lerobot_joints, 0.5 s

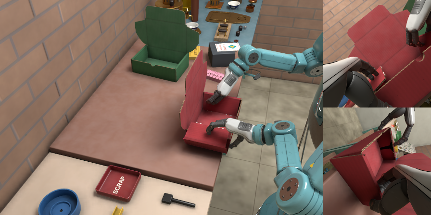R joints 16 15 -23 108 31 -63 -66, 492 -108 51, 55 -12 -82, 16 99 -3, 15, tips 12 33 122, 20 61 122, 4 65 123. L joints 39 43 -91 122 141 73 -82, 417 108 62, 52 -13 -85, -84 8 -53, 76, tips 15 -2 125, 21 -92 125, 2 -93 125. Torso joints 304. Base. Camera 326 898 849, 28 -72 -64, -95 -32 -5
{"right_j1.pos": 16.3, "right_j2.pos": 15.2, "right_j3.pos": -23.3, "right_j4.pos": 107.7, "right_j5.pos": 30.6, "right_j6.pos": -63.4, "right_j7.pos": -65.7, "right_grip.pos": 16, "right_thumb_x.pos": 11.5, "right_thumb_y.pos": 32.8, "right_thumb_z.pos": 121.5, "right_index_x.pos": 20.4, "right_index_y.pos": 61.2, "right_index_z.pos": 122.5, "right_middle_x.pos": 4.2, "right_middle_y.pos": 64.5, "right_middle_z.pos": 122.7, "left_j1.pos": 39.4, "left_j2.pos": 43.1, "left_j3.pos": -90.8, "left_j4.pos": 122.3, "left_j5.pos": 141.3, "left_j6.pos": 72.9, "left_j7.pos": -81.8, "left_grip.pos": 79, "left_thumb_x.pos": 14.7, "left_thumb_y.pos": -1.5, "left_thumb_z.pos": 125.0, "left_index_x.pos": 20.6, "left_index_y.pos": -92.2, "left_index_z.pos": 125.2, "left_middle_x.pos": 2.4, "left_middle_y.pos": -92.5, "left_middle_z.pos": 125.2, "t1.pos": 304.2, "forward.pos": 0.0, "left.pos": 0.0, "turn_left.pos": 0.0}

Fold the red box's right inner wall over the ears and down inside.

{"right_j1.pos": 20.6, "right_j2.pos": 13.4, "right_j3.pos": -26.3, "right_j4.pos": 102.2, "right_j5.pos": 27.7, "right_j6.pos": -69.0, "right_j7.pos": -64.4, "right_grip.pos": 0, "right_thumb_x.pos": 18.4, "right_thumb_y.pos": 60.4, "right_thumb_z.pos": 111.0, "right_index_x.pos": 20.1, "right_index_y.pos": 47.3, "right_index_z.pos": 118.3, "right_middle_x.pos": 4.2, "right_middle_y.pos": 58.6, "right_middle_z.pos": 121.2, "left_j1.pos": 39.9, "left_j2.pos": 42.7, "left_j3.pos": -90.8, "left_j4.pos": 120.6, "left_j5.pos": 146.0, "left_j6.pos": 71.1, "left_j7.pos": -82.3, "left_grip.pos": 63, "left_thumb_x.pos": 15.7, "left_thumb_y.pos": -3.5, "left_thumb_z.pos": 124.0, "left_index_x.pos": 21.0, "left_index_y.pos": -90.1, "left_index_z.pos": 125.6, "left_middle_x.pos": 4.9, "left_middle_y.pos": -62.7, "left_middle_z.pos": 121.2, "t1.pos": 302.4, "forward.pos": 0.0, "left.pos": 0.0, "turn_left.pos": 0.0}
